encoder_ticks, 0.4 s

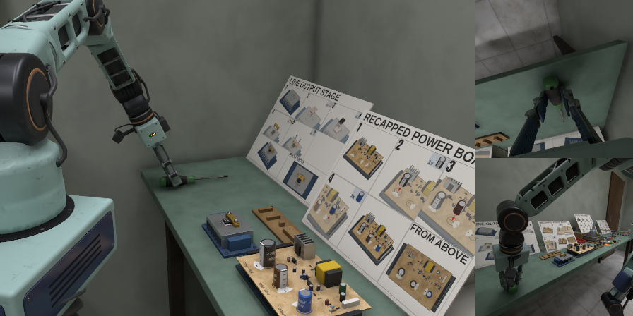R joints -13 71 -5 58 -24 44 86, 725 25 31, 22 -33 -92, 84 54 1, 32. Torso joints 385. Base. Camera -444 -375 522, 93 17 -34, 19 -98 1
1901,2858,1990,2710,1770,2553,3026,32,385,0,0,2048

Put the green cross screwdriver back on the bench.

1899,2856,1988,2719,1768,2545,3030,44,385,0,0,2048
